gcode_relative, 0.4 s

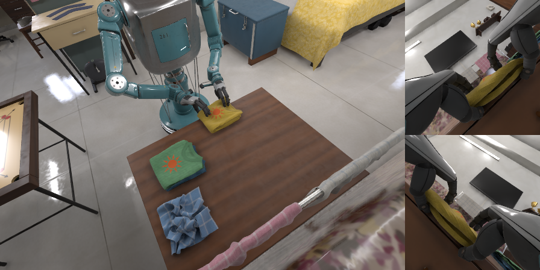R 555 -62 730, 76 19 -62, 60 15 78, 53, tips 15 13 125, 21 80 126, 4 81 125. L 557 53 730, 76 -19 -62, -61 15 -78, 34, tips 16 -25 123, 21 -72 124, 4 -78 125. Base. Camera 1131 -319 1430, -55 21 -81, 51 85 -12

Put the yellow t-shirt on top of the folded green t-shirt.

T1 G91 G1 X-3.7 Y-0.7 Z3.5 A0.0 B0.0 C0.0 S38.9
T1 M100 (thumb) 0.2 4.0 0.0
T1 M100 (index) 0.0 -6.4 0.0
T1 M100 (middle) 0.0 -5.9 0.1
T2 G91 G1 X-3.5 Y0.5 Z3.4 A0.0 B0.0 C0.0 S26.9
T2 M100 (thumb) -0.9 4.8 1.5
T2 M100 (index) 0.0 0.1 0.6
T2 M100 (middle) 0.0 3.2 0.2
